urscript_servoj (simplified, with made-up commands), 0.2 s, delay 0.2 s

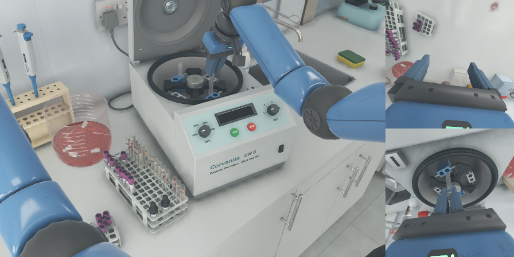R joints 12 47 66 0 -92 0, 745 -351 246, 35 -7 -93, 19 98 0, 11. L joints 0 49 66 0 -115 0, 683 216 252, 0 0 -100, 0 100 0, 94. Torso joints 818. Camera 143 256 743, 57 -52 -64, -65 -76 4
right: servoj([0.2021, 0.8251, 1.1510, 0.0049, -1.6066, -0.0050])
right: rq_move(226)
left: servoj([0.0001, 0.8629, 1.1465, -0.0001, -2.0094, -0.0004])
left: rq_move(0)
set_torso([0.818])

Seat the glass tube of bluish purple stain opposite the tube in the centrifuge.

right: servoj([0.2044, 0.8168, 1.1416, 0.0060, -1.5886, -0.0074])
right: rq_move(234)
